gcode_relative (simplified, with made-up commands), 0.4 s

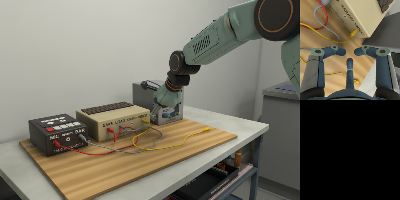R 630 -97 974, 57 -8 -82, 23 -94 25, 23, tips 0 -20 133, 17 10 133, -17 9 133. Base. Camera -69 505 1256, 76 -61 -24, -63 -78 0

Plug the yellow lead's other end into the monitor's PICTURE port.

G91 G1 X-18.0 Y-35.0 Z-2.7 A0.6 B-0.3 C-23.8 S22.5
